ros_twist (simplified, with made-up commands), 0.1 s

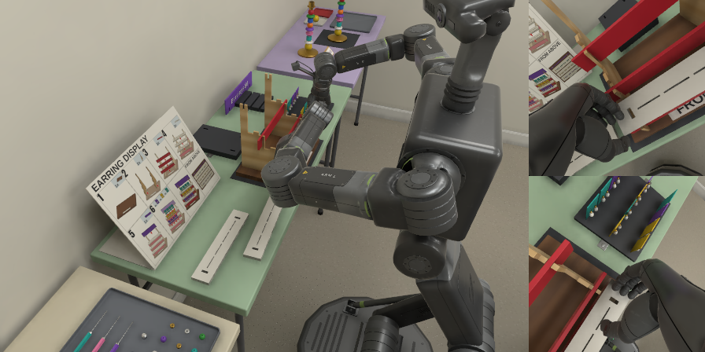R 417 -430 122, 9 50 -86, 6 -87 -50, 47, tips 15 16 125, 21 77 125, 4 78 126, -12 79 122, -28 80 109. L 392 -189 109, -16 -5 -99, -99 -1 16, 25, tips 15 -27 125, 22 -67 126, 4 -67 125, -12 -67 121, -28 -69 109. Base. Camera 78 832 977, 28 -70 -66, -93 -38 0

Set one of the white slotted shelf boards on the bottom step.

right_twist: {linear: {x: -0.005, y: 0.002, z: -0.031}, angular: {x: 0.00, y: 0.00, z: 0.00}}
right_gripper: {position: 0.047}
right_thumb: {thumb_x: 0.000, thumb_y: 0.000, thumb_z: 0.000}
right_index: {index_x: 0.000, index_y: 0.000, index_z: 0.000}
right_middle: {middle_x: 0.000, middle_y: 0.000, middle_z: 0.000}
right_ring: {ring_x: 0.000, ring_y: 0.000, ring_z: 0.000}
right_little: {little_x: 0.000, little_y: 0.000, little_z: 0.000}
left_twist: {linear: {x: -0.003, y: 0.001, z: -0.026}, angular: {x: 0.00, y: 0.00, z: 0.00}}
left_gripper: {position: 0.026}
left_thumb: {thumb_x: 0.000, thumb_y: 0.000, thumb_z: 0.000}
left_index: {index_x: 0.000, index_y: 0.000, index_z: 0.000}
left_middle: {middle_x: 0.000, middle_y: 0.000, middle_z: 0.000}
left_ring: {ring_x: 0.000, ring_y: 0.000, ring_z: 0.000}
left_little: {little_x: 0.000, little_y: 0.000, little_z: 0.000}
cmd_vel: {linear: {x: 0.000, y: 0.000}, angular: {z: 0.00}}
